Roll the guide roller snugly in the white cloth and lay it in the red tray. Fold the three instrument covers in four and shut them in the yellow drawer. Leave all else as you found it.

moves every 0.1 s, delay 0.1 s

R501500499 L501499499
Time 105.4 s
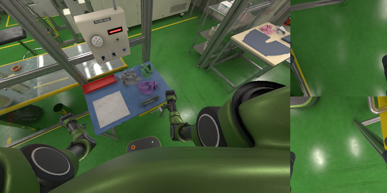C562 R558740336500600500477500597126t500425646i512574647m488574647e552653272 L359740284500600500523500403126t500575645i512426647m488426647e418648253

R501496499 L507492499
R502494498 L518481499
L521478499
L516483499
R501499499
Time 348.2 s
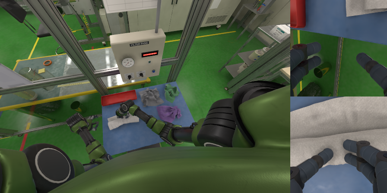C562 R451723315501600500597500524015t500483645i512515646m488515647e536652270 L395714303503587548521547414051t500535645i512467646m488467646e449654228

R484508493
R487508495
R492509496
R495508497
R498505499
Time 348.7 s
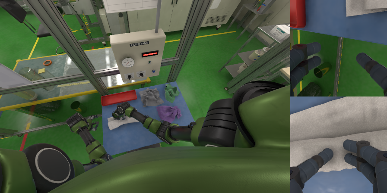C562 R445727313500600500597500523015t500483645i512515646m488515647e532651271 L395714303503587548521547414051t500535645i512467646m488467646e449654228

hold
hold
hold
R501501499
hold
R501501499
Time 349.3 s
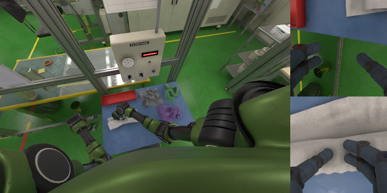C562 R444728313500600500597500523015t500483645i512515646m488515647e532651272 L395714303503587548521547414051t500535645i512467646m488467646e449654228

hold
R502502499
hold
hold
R501501499m500501500
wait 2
Rm500502501
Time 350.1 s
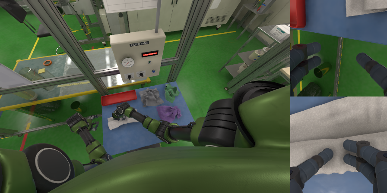C562 R444728313500600500597500523014t500483645i512515646m488514646e532651272 L395714303503587548521547414051t500535645i512467646m488467646e449654228

R502501498
R503501495
R503501492
R504501489m500503502
R504501489
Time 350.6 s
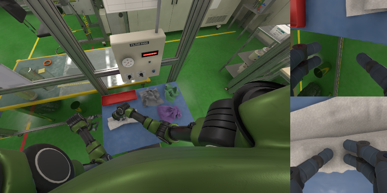C562 R444728311500600500597500523014t500483645i512515646m488514646e533652271 L395714303503587549521547414051t500535645i512467646m488467646e449654228

R504502488t500504499i500497499m500499500
R504502488t500509497i500493498m500494498
R504502488t500511496i500491497m500492498
R503501489t500508497m500494498
R503500489t500502500i500497500m500498500
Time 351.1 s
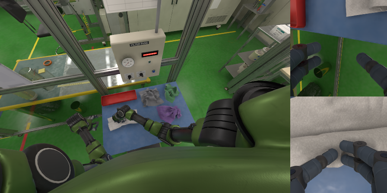C562 R446728307500600500597500523000t500493642i512508644m488508644e535652268 L395714303503587548521547414051t500535645i512467646m488467646e449654228

R503500489t500494503i500504502m500504502
R503500489t500493503
R503500489t500494503
R504501489
R504501489
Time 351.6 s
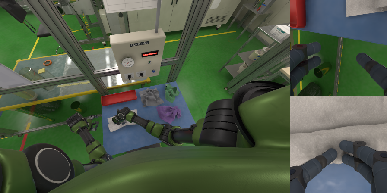C562 R446728303500600500597500523005t500489644i512510645m488512646e538653267 L395714303503587549521547414051t500535645i512467646m488467646e449654228

R504501489
R504501489
R504501489
R503501490
R502501493
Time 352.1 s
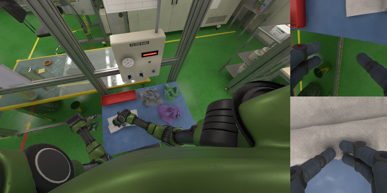C562 R447728299500600501597500523007t500487645i512510645m488512646e540653265 L395714303503587549521547414051t500535645i512467646m488467646e449654228

hold
hold
hold
R501497503
R500493507t500498500i500503501m500502500
R499492512t500496500i500506501m500504500
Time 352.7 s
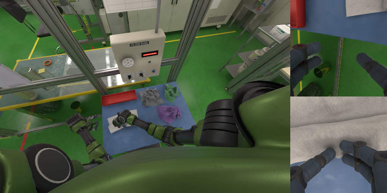C562 R447727299500600500597500523008t500487645i512511646m488512646e540653265 L395714303503587548521547414051t500535645i512467646m488467646e449654228

R498494514t500495500i500506501m500505500
R498499514
R498502511
R499505507
R500506504
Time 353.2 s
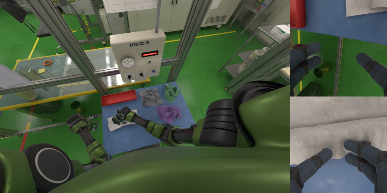C562 R446727304500600500597500523018t500482645i512516646m488517646e537653267 L395714303503587548521547414051t500535645i512467646m488467646e449654228

hold
hold
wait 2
Ri500502501
R500502499
hold
